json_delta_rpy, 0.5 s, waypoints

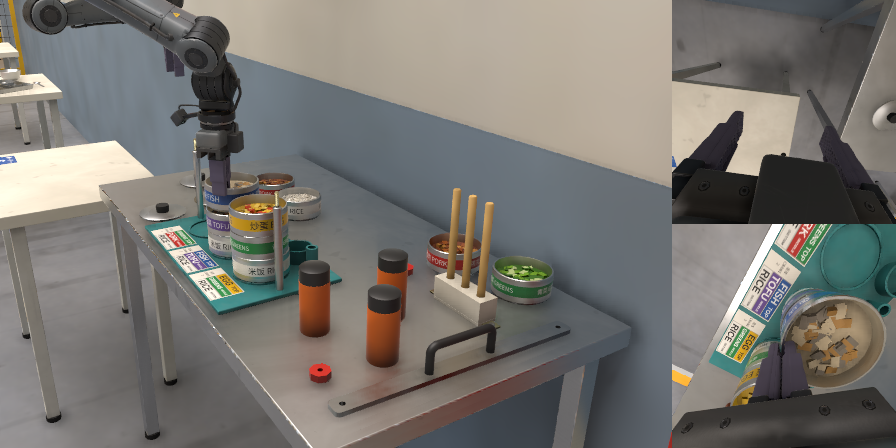R 107 -591 166, 0 2 -100, 67 74 1, 6. L 257 296 259, 0 0 -100, 0 -100 0, 94. Base. Camera -255 -1765 583, 43 82 -38, 89 -46 0

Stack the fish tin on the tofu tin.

{"right": {"position": {"x": 0.9, "y": -1.3, "z": -9.2}, "rotation": {"roll": 0.1, "pitch": -0.2, "yaw": 0.0}, "grip": 0.00}, "left": {"position": {"x": 0.3, "y": -0.4, "z": 0.0}}, "base": {"forward": 0.0, "left": -0.2, "turn_left": 0.0}}
